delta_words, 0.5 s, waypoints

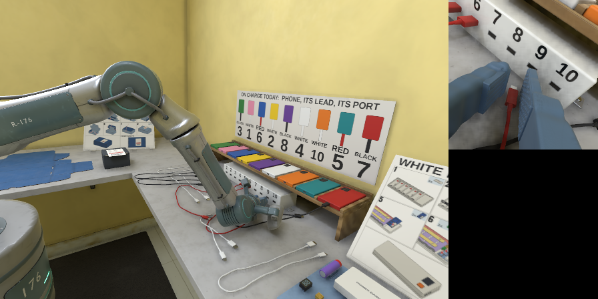R 156 401 715, 47 33 82, 88 -13 -46, 16. Base. Camera 426, 1 28 96, 100 -4 0

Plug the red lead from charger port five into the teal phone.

R left 1 down 9 near 1 tipaway 1 B500501500
